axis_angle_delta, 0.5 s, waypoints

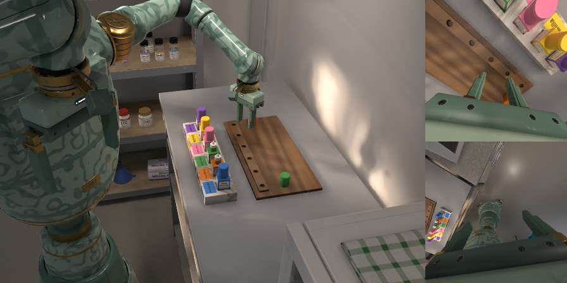R 409 -202 500, 0 0 -100, 0 -100 0, 110. L 277 556 103, 0 -2 -100, -96 28 -1, 44. Base. Camera 822 -502 879, -44 68 -59, 84 54 0

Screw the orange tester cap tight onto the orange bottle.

right position: 0.0 0.0 0.0
left position: -3.3 12.0 -3.5; rotation: 0.02 0.01 1.00 35.1
base: 0.0 0.0 0.0
